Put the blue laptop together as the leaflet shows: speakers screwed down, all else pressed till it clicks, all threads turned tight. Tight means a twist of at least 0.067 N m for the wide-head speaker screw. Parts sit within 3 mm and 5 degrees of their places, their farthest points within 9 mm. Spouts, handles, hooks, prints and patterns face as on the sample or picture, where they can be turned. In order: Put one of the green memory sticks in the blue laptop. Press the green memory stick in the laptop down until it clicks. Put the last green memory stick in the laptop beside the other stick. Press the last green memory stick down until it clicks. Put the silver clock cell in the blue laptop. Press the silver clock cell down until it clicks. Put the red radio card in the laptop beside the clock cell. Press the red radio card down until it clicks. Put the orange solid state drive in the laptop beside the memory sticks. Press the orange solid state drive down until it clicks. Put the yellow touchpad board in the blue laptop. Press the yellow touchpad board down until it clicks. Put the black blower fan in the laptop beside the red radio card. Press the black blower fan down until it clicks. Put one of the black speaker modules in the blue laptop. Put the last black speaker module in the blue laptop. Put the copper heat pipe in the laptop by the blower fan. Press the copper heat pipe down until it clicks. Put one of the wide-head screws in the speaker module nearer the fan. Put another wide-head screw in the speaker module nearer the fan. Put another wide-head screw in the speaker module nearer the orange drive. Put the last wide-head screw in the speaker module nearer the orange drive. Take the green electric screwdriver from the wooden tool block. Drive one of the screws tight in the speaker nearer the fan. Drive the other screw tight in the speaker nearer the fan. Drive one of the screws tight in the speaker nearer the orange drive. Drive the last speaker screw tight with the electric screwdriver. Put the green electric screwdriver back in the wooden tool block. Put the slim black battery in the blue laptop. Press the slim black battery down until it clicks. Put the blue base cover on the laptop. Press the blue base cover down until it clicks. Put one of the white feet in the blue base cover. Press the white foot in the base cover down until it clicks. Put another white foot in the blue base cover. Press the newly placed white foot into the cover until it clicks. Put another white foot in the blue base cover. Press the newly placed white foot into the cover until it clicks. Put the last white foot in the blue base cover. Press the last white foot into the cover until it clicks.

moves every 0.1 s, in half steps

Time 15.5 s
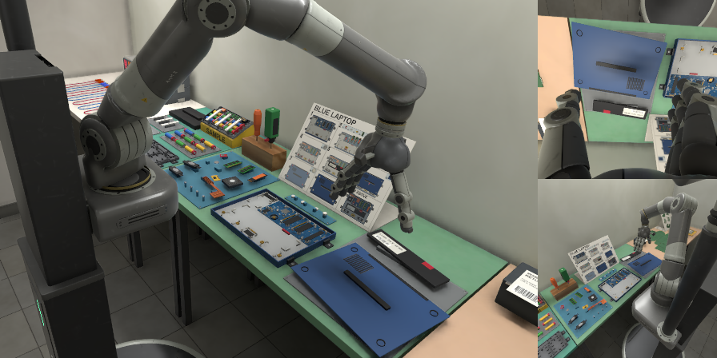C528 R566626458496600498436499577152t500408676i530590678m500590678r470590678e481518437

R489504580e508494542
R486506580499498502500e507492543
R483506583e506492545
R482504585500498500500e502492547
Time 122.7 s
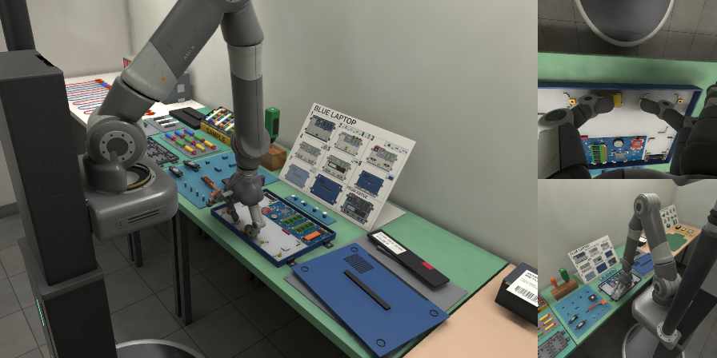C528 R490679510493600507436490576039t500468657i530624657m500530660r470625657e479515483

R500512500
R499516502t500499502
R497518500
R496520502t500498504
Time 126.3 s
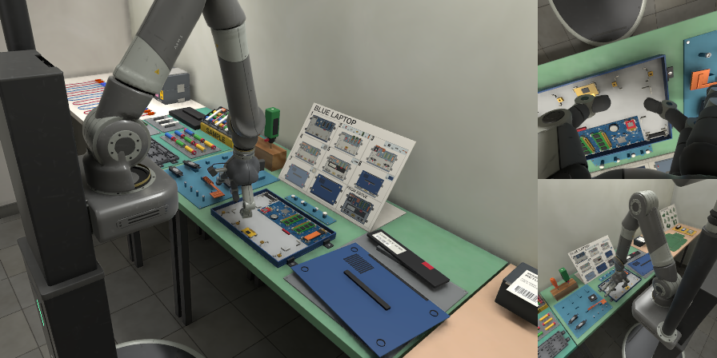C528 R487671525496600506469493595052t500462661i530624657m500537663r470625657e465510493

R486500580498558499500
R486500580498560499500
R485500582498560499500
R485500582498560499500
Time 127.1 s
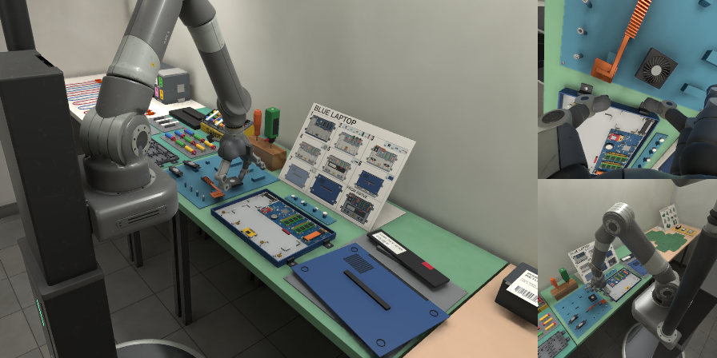C528 R481671561502600504558495581052t500461661i530625657m500537663r470625657e444517520

R488500571501552498500
R488500561502544497500
R494500541501532498500
R496500525501518498500
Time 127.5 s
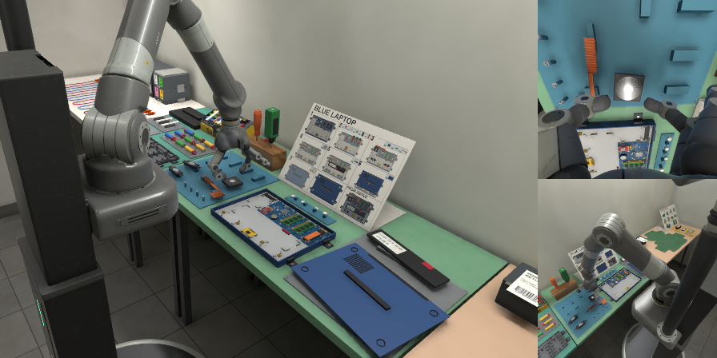C528 R479671574505600503582495557052t500461661i530625657m500537663r470625657e434522529

R497500513501508498500
hold
hold
hold
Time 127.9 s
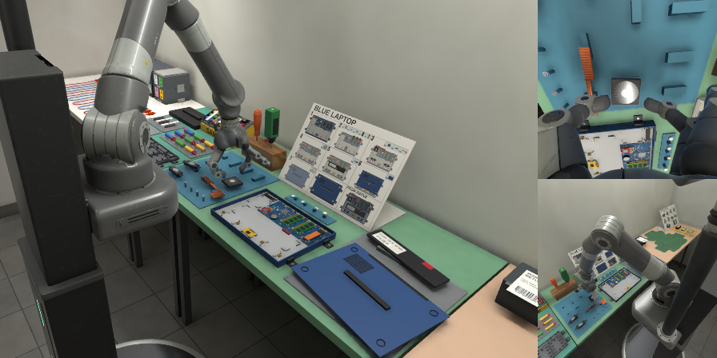C528 R478671575505600503584494554052t500461661i530625657m500537663r470625657e433523530

R500518497
R500534497
R501536498499500502500
R500528500
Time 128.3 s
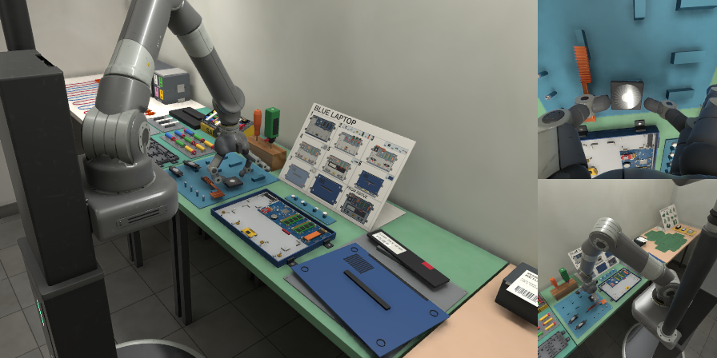C528 R478676575505600503584494554052t500461661i530625657m500537663r470625657e435526533

R498516499
hold
Rt500500499
Rt500499500
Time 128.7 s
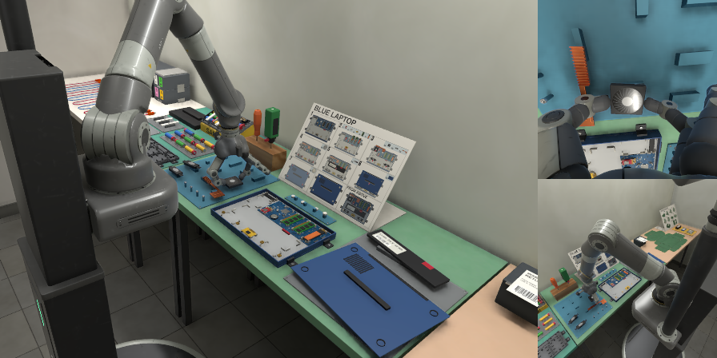C528 R478678575505600503584495554052t500461661i530625657m500537663r470625657e436527534

Rt500505497m500496497
Rt500503498i500499501m500497499
Rt500505498i500495505m500493499r500497503
Rt500502499i500493506m500496500r500495504
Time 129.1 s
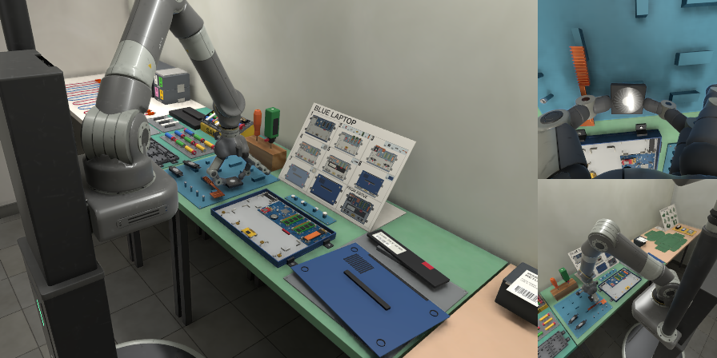C528 R478678575505600503584494554047t500464659i530623658m500535662r470624658e436527534

Ri500493506r500494505
Rr500496503
Ri500496503m500497499
hold
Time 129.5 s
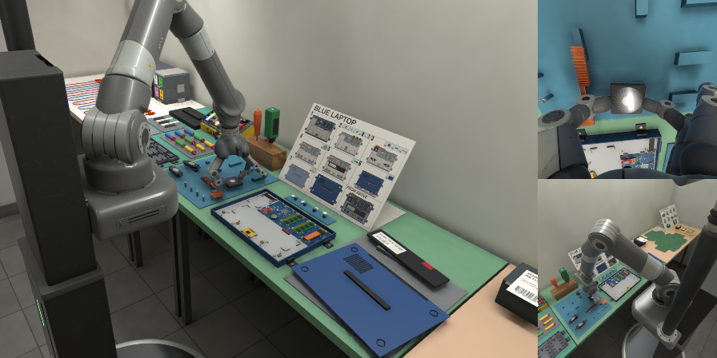C528 R478678575505600503584494554046t500464659i530616664m500534662r470614666e435527534

Rr500503498
R500500500i500498501m500497499
R500494500i500498501
R500488500t500502499i500497502
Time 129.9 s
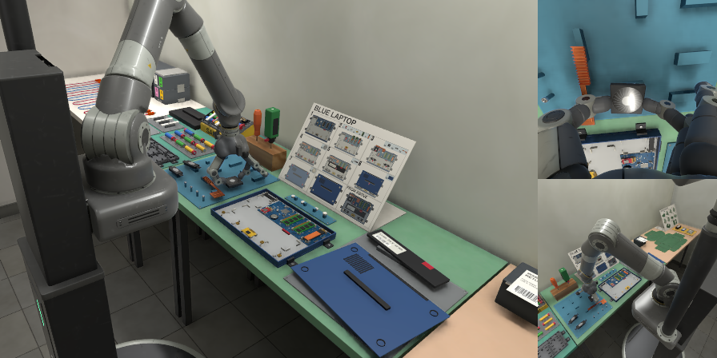C528 R478677575505600503584495554046t500464659i530612666m500533662r470615665e435527534

R500484500t500503499i500497502m500496498r500501499
R500484500i500495503m500495498r500499500
Rt500504499i500494503m500494498r500499501
Ri500494504m500493498r500499500
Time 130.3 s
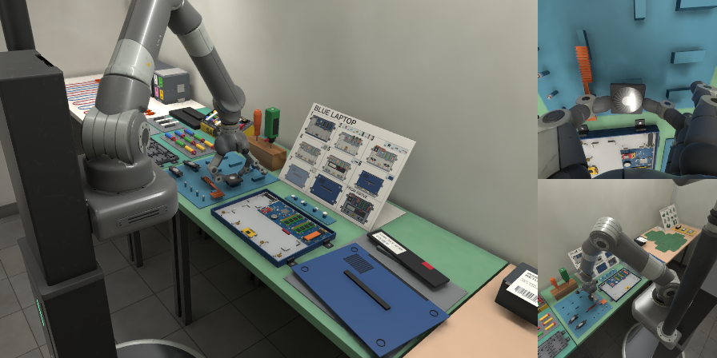C528 R478675575505600503584494554046t500464659i530606670m500533662r470611668e434525532

Rt500505498i500494504m500492497r500500499
Ri500493504m500491497r500499500
R500498500i500506496r500503498
Ri500506496r500503498
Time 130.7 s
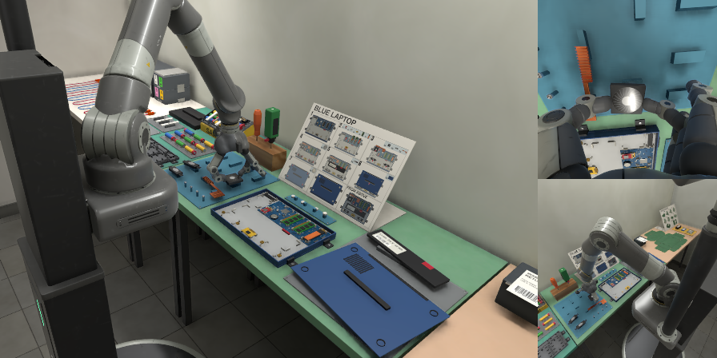C528 R478675575505600503584494554046t500464659i530605671m500533662r470607671e434525532

Ri500506496r500503498
Ri500506496r500503498
Ri500506496r500503498
Ri500506496
